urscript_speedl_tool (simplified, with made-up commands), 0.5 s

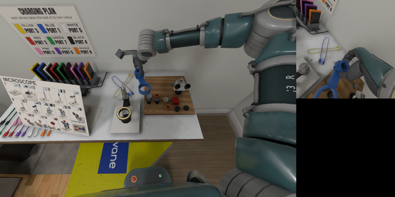R -50 404 476, 1 100 0, -34 0 94, 36, tips 15 19 124, 24 70 125, 6 69 125, -10 43 56, -22 42 51. Base. Head -6 55. Camera 639, 0 81 58, 100 1 0

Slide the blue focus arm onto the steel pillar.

speedl(in_tool([0.191, -0.083, -0.048, 0.02, -0.01, -0.33]), a=5)
rq_move(199)
set_thumb([0.000, 0.000, 0.000])
set_index([0.000, 0.000, 0.000])
set_middle([0.000, 0.000, 0.000])
set_ring([0.000, 0.000, 0.000])
set_little([0.000, 0.000, 0.000])
set_base([0.000, 0.000, 0.000])
set_head([0.00, 0.00])
